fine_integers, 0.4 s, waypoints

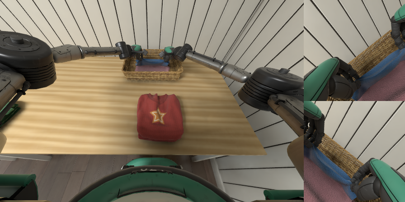R 749 -90 92, 33 16 -93, 92 18 36, 0, tips 12 44 122, 17 59 126, 4 60 127, -13 50 121, -28 52 109. L 756 78 100, 34 -14 -93, -92 18 -36, 0, tips 21 -45 122, 22 -62 127, 3 -56 124, -12 -52 122, -27 -54 109. Base. Head 0 49. Camera 124 0 500, 57 0 -82, 0 -100 0
74875,-8982,9245,18447,22842,5021,36,1203,4394,12222,1664,5894,12601,361,5968,12699,-1282,5029,12148,-2787,5170,10921,75580,7799,9981,-18463,22687,-4912,0,2060,-4539,12205,2236,-6194,12679,331,-5603,12411,-1231,-5206,12156,-2747,-5402,10882,0,0,0,-9,8493

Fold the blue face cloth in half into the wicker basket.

73509,-8916,7743,19089,23450,4213,0,1928,7136,10782,1977,3675,11685,462,4635,12067,-1273,5067,12122,-2780,5167,10921,74211,7750,8458,-19092,23301,-4120,0,1960,-7232,10708,1932,-3842,11745,434,-4928,12061,-1231,-5199,12158,-2739,-5394,10882,-5,22,5,-9,8478
